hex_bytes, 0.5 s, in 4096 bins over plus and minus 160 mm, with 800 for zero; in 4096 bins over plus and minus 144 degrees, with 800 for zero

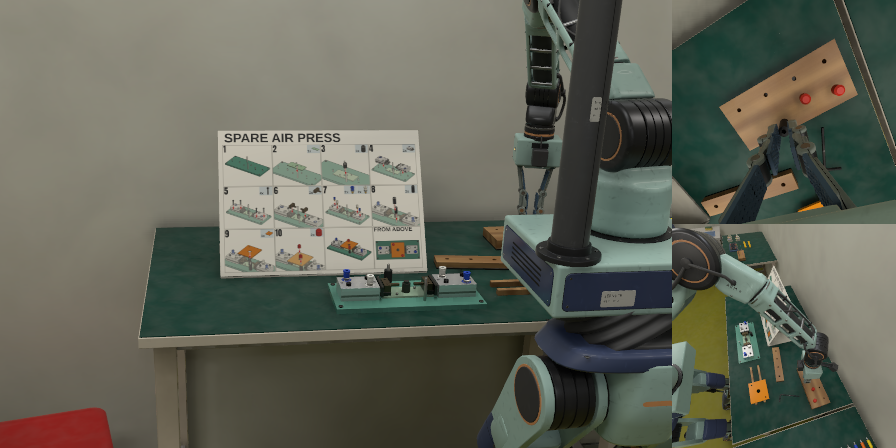R 448 576 1756, 0 100 1, 100 0 -8, 14. Base. Camera 649, 1 33 95, 100 -3 0

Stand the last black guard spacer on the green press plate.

5CF690556801803821FFF800800800
